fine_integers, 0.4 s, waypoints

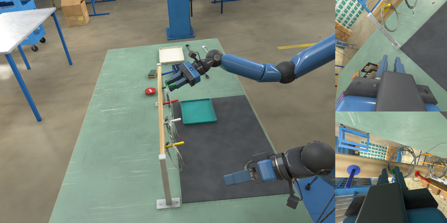R 878 -88 1044, 85 45 -29, -53 76 -36, 22. L 675 378 1015, 86 -11 -50, -45 -61 -65, 22. Camera 755 860 1614, 12 -80 -59, -99 -8 -9
87820,-8810,104354,-7938,16886,669,2222,67471,37761,101458,-21701,11428,-13273,2217

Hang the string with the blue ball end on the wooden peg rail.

83445,-10492,105415,-7930,16881,669,2222,67449,37869,101458,-21789,11360,-13144,2217
